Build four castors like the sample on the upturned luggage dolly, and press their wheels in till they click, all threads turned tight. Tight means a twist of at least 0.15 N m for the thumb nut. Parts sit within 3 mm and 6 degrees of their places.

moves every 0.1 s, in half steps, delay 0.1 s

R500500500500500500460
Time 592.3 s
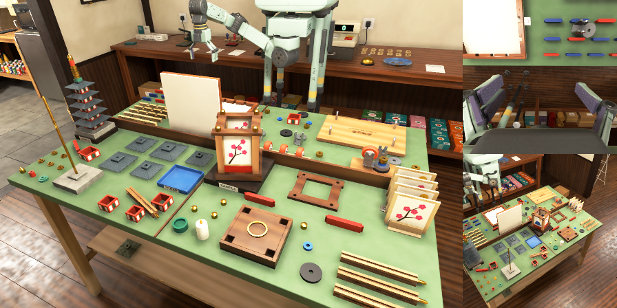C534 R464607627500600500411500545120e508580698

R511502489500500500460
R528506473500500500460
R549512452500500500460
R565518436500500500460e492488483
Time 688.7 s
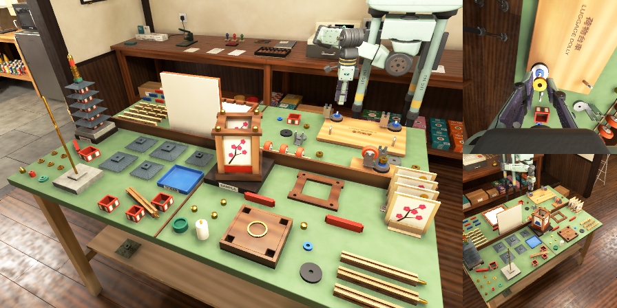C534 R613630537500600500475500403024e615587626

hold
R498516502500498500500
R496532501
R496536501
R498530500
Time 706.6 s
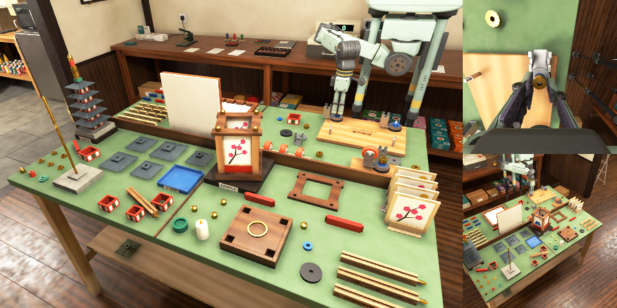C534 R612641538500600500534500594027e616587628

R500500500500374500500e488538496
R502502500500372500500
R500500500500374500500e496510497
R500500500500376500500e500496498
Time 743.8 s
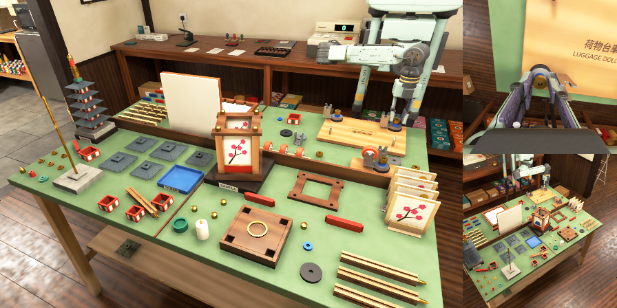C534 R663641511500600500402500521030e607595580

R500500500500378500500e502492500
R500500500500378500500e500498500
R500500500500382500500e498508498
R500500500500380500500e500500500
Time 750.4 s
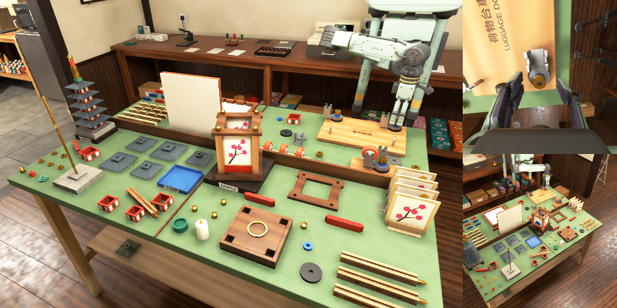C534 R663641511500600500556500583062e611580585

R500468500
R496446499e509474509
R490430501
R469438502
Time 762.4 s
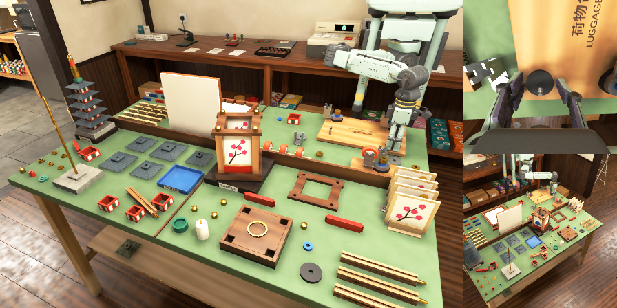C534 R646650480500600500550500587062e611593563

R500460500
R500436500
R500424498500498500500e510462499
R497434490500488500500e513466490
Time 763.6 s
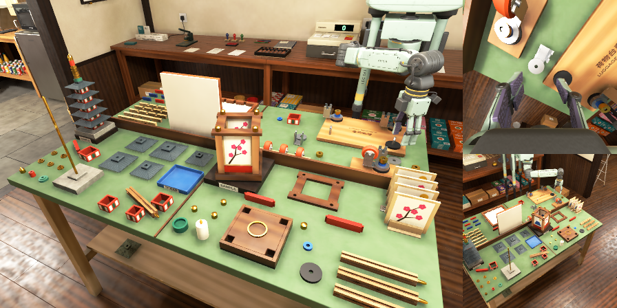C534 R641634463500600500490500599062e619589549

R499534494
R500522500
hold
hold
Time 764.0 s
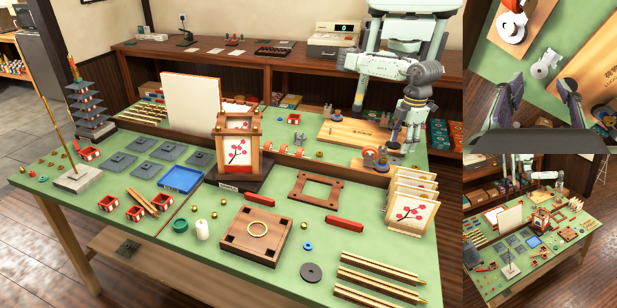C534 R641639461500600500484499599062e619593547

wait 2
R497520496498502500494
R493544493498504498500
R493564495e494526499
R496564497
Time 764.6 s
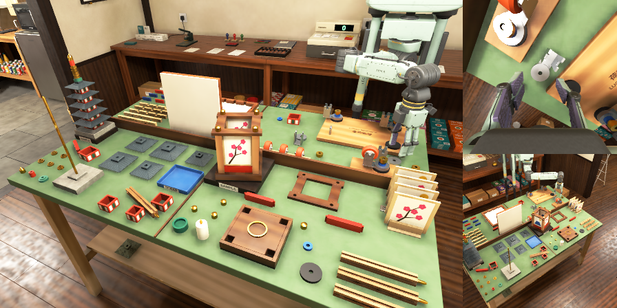C534 R640644461500600500486500599057e618595547

R500550500
R502534500
R500516500
hold
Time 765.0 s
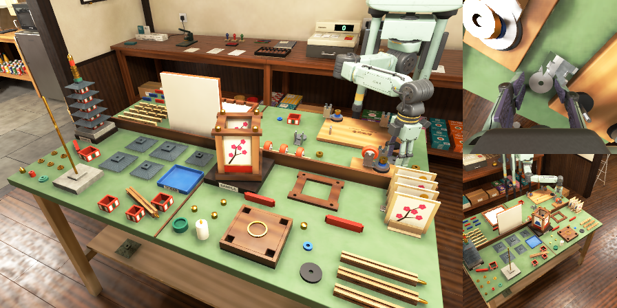C534 R639654460501600500486500599056e617600548

hold
hold
R500500500500500500482
hold
hold
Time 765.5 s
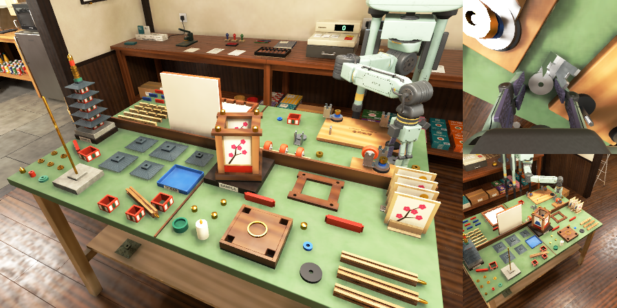C534 R639655460501600500486500599054e617601548

hold
hold
hold
R500488500500500500493
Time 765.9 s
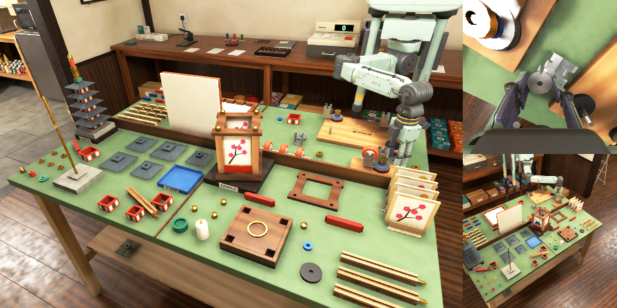C534 R639655460501600500486500599043e617601548

R500466500
R500438500
R500412500e511456495
R501406504e512448498
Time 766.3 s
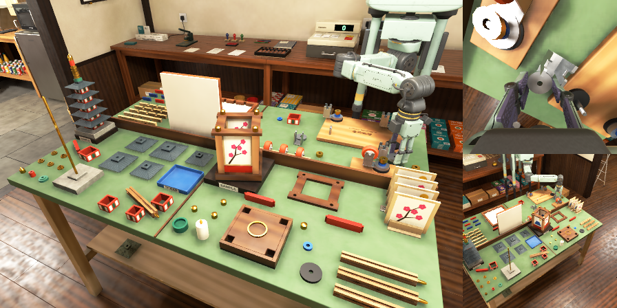C534 R639649460501600499486501599043e617598548

R504420515502502502500
R505452535502506502500
R510474562500510500500
R511494572500512498500e472494561
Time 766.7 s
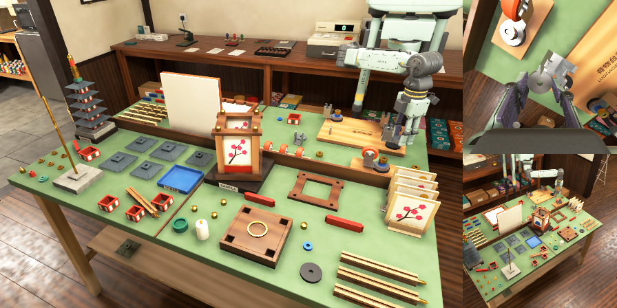C534 R640633464499600500488500599043e618589550

R508506560502510498500e479496550
R505510535502506500500
R502508514
hold
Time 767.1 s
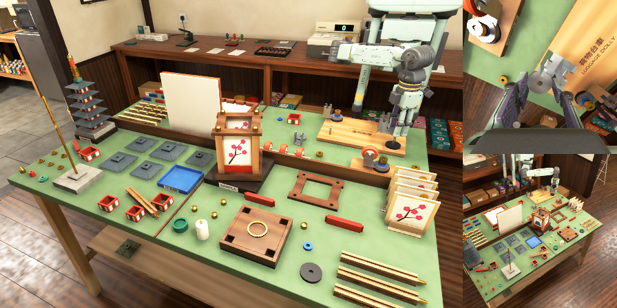C534 R642633475500600500495500600043e614588560

R500500500
hold
hold
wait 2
R513504512500502500500
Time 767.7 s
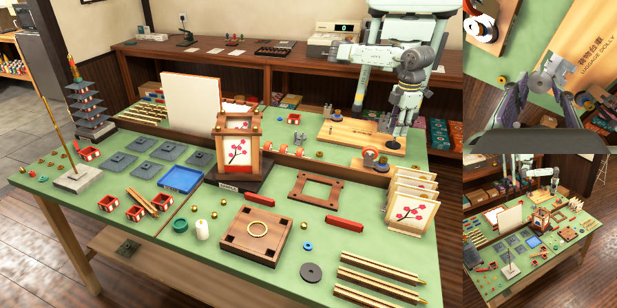C534 R642633476500600500495500600043e614589560

R525512522500506500500
R525520522
R518526515500504498500
R507528507
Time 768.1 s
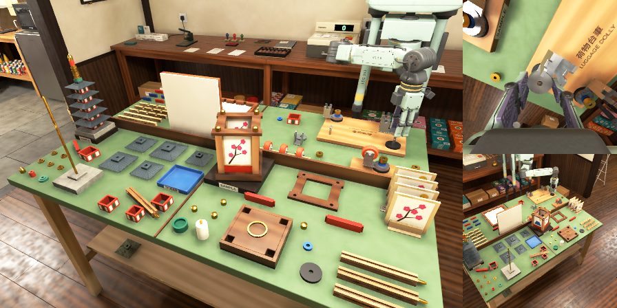C534 R646636479499600500498500600043e613589562

R502524502
R500520500
R502520500
R500520500
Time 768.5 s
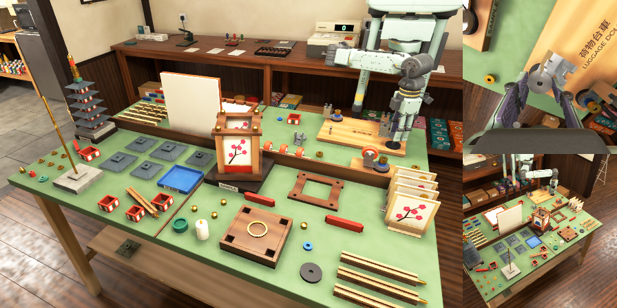C534 R647641480501600500499500600043e612592562

R500518500
R500512500
hold
hold
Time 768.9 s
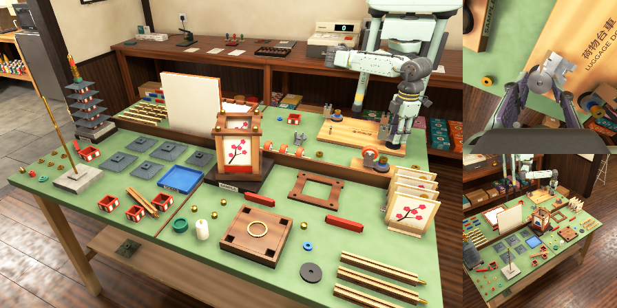C534 R647644480500600500499500600043e611594562

R500502500
hold
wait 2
R498496500
R498494502
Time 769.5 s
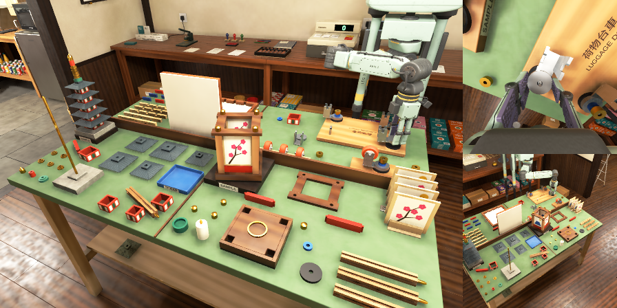C534 R647644480500600500499500600042e611595562

R498496502
R498500502
R498504500e502492498
R498510500
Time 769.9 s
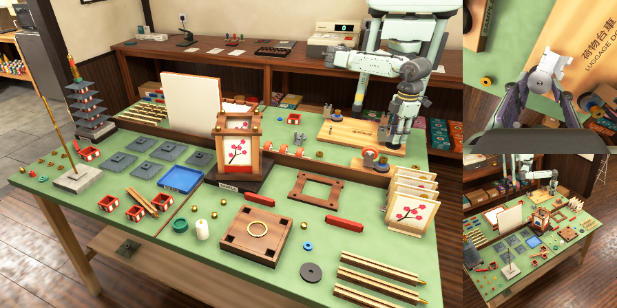C534 R647644480501600500498500600042e611594563

hold
hold
hold
R498514500
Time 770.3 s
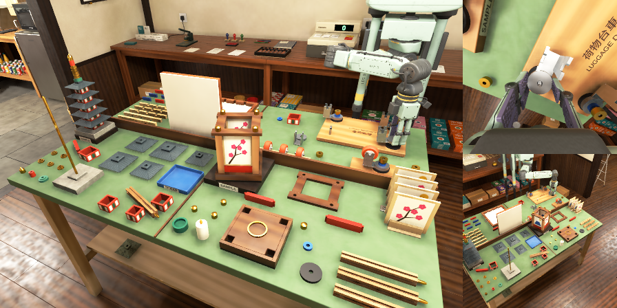C534 R647645480501600500498500600042e611594563

R498524500
R498522502
hold
hold
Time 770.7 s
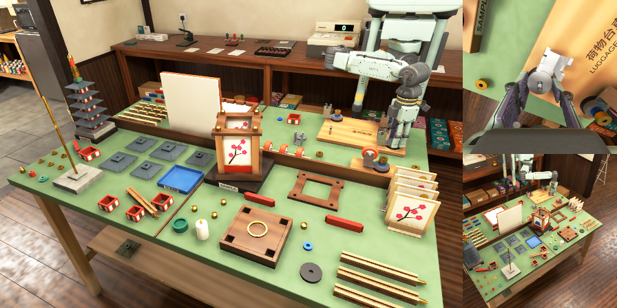C534 R647648480501600499498501600042e611595563

R498504500502500500520
hold
hold
hold
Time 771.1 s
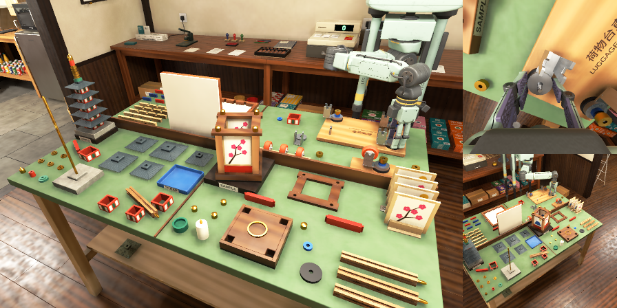C534 R646648480500600500499500600049e611596563

hold
hold
hold
R500484500
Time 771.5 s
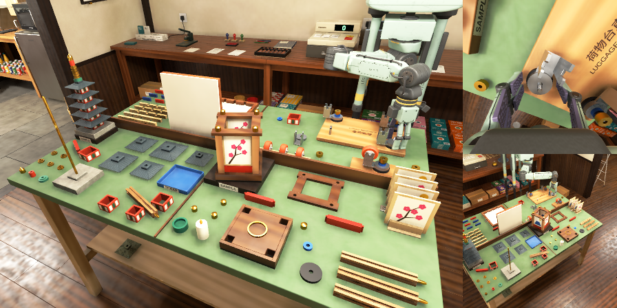C534 R647648480500600500498500600062e611596563

R500462500
R498432502
R498410502e512452498
R487414510
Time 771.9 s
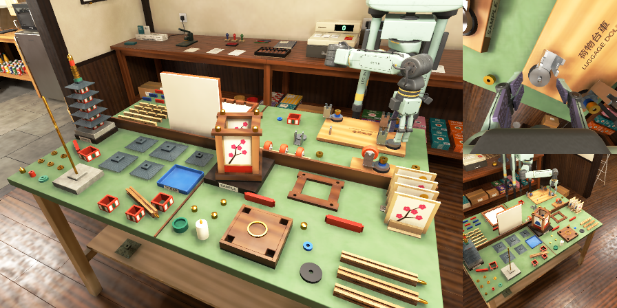C534 R646638480500600500499500600062e612592563

R473434523500500502500
R446464539
R426484555
R412496567e479508580
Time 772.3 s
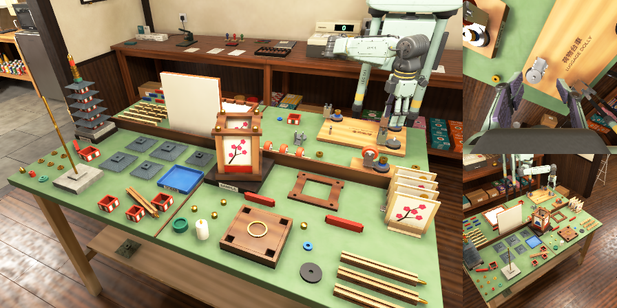C534 R638626486500600500498500600062e612586568

R412502569502502500500e487498585
R410504569e494484588
R412506567e497490580
R408506568e498500576
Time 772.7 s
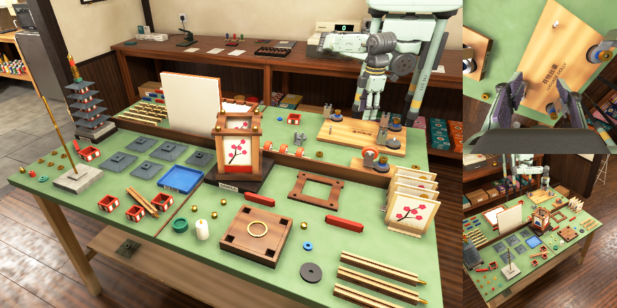C534 R620627500500600500499500600062e608586585

R412508567e499512568
R413508565e500516563
R410508567e502514559
R408508568500502500500e510492560
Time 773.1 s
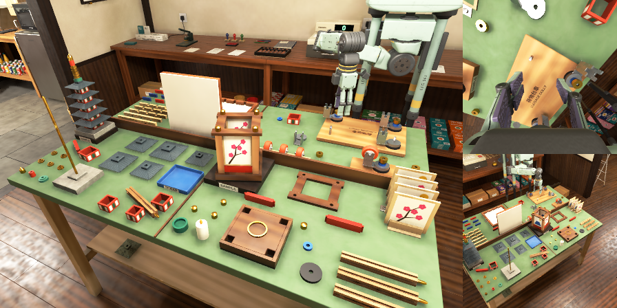C534 R601628514500600500499500600062e608588600

R412508567e515482554
R410508569e512492546
R412508567e507508537
R412508567e504512531
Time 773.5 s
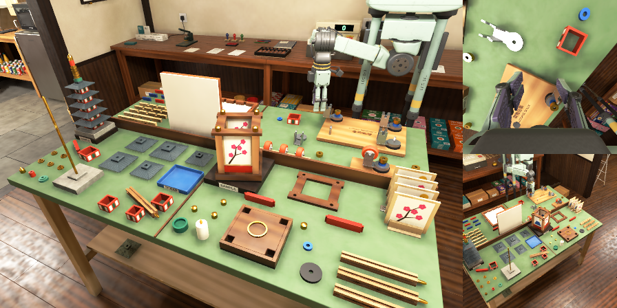C534 R583630529500600500500500600062e610587612

R412508567e503510525
R410508567502502502500e504508519
R410510569e502510514
R421514560e499514508
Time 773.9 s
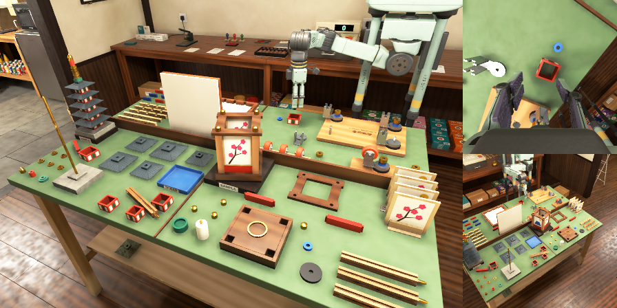C534 R564632543500600500501500600062e611589617

R430522553e497518506
R451532536e497518504
R473538519e497516504
R494528503
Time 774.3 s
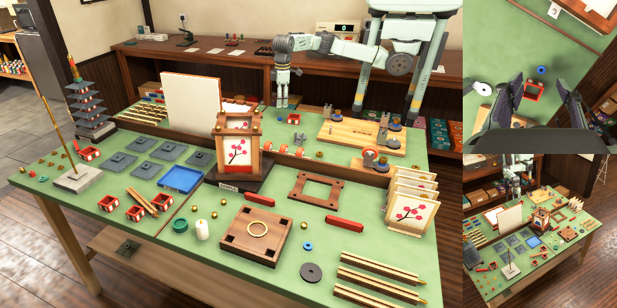C534 R552636552500600500501499600062e611592618

R500512500
hold
hold
hold
R502522502498502500472
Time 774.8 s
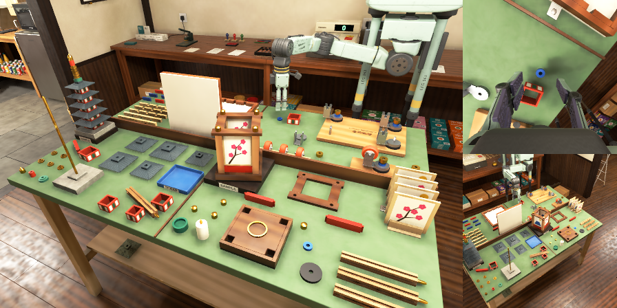C534 R551639553500600501501499600062e610594619

R504546503
R504562503
R502562500e499530510
R500550500e499520506
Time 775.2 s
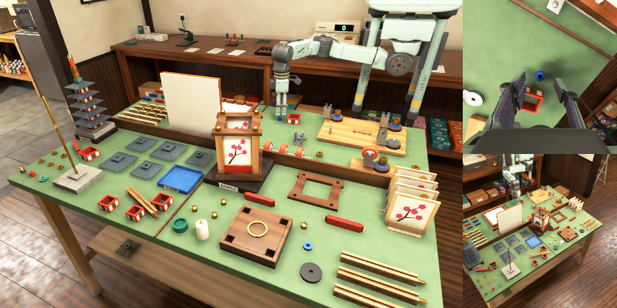C534 R551647553500600500502500600049e610599621

R500534500
R500516500
hold
hold
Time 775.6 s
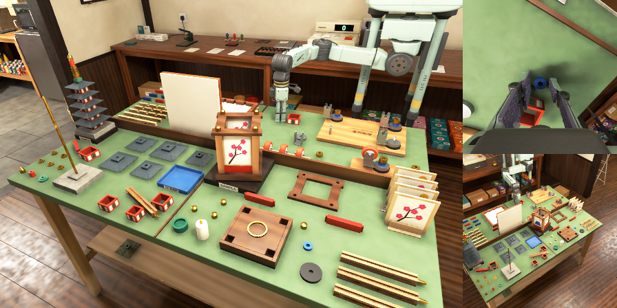C534 R551655553500600500502500600034e610602622

hold
R500500500500500500482
hold
hold
hold
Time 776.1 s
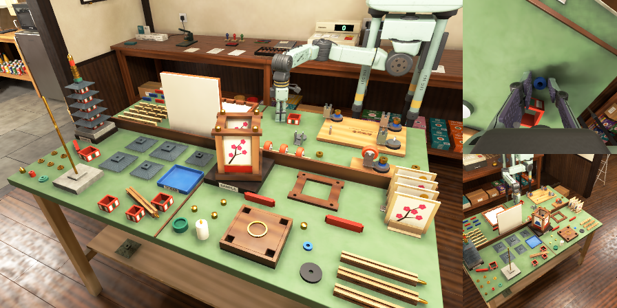C534 R551655553500600500502500600027e610602622

hold
hold
R500500500500500500492
hold
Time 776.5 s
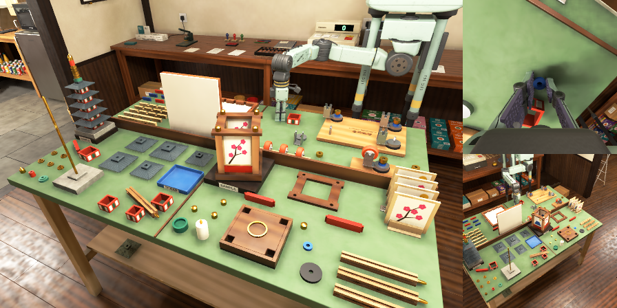C534 R551655553500600500502500600022e610602622

R500488500
R500466500
R500438500
R500414500e504452488
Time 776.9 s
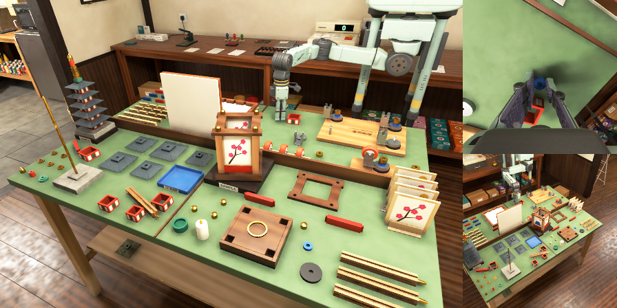C534 R551652553500600500502500600022e610601622

R509410493
R523422481
R545448466
R565472448e501478490
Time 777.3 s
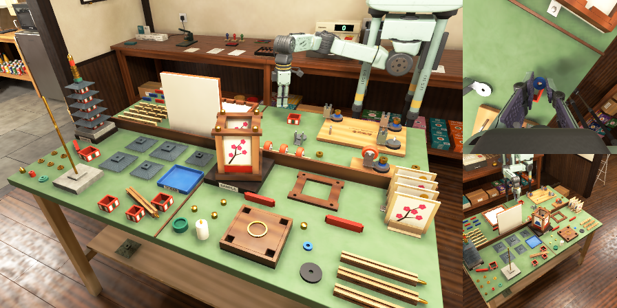C534 R554635552499600500502500600022e611592620

R581488438e499486490
R588492433e498490486
R586494433e497490479
R588494431500498498500e496486471
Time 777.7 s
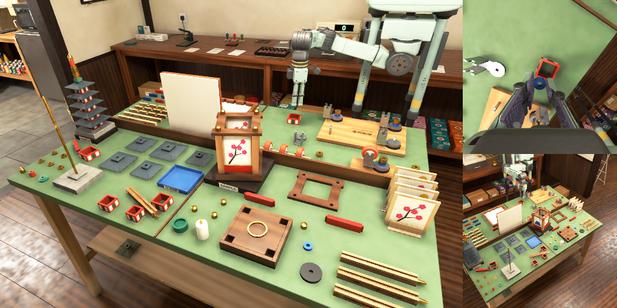C534 R569631540499600500502500600022e611589618

R588492431e494488467
R588492433e493490461
R585494435e495488459
R585494435e496486455
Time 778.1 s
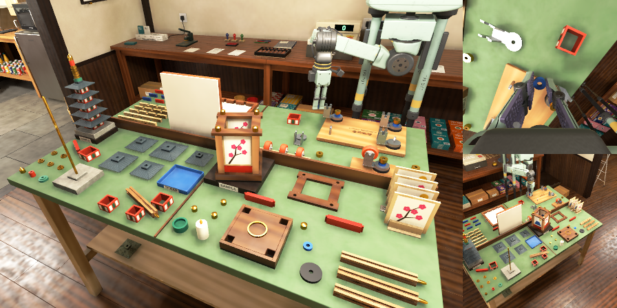C534 R585629527499600501501499600022e610586611

R588492431e497484449
R588492431e497486443
R586494433e500486439
R588494431e501488434
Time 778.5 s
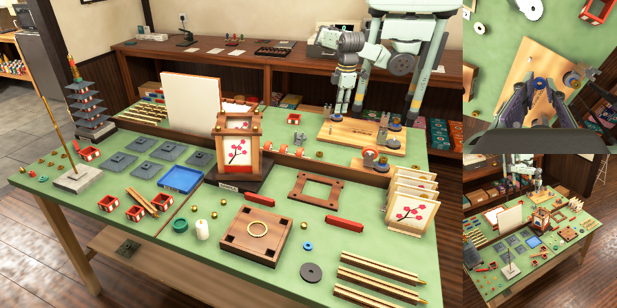C534 R605628512499600501501499600022e610582600

R590492431e505484430
R588492431e508484426
R588494431e512484425
R588496431e517486421
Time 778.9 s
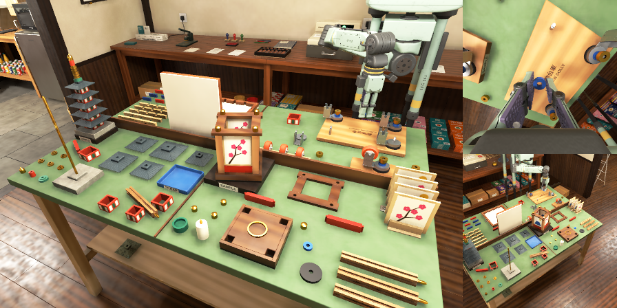C534 R624626498499600501501499600022e611579585

R581502436e518492428
R574510443e517498434
R554520459e510506453
R531530476e503510474
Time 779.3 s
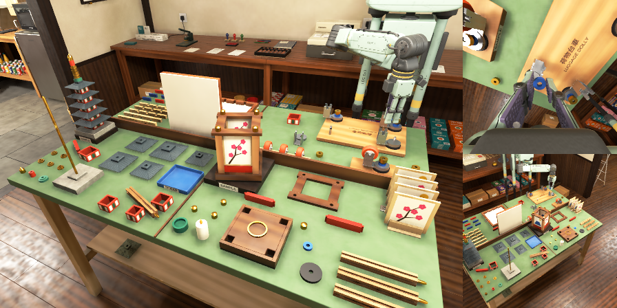C534 R639626485500600501501499600022e615577569

R511528491
hold
hold
hold
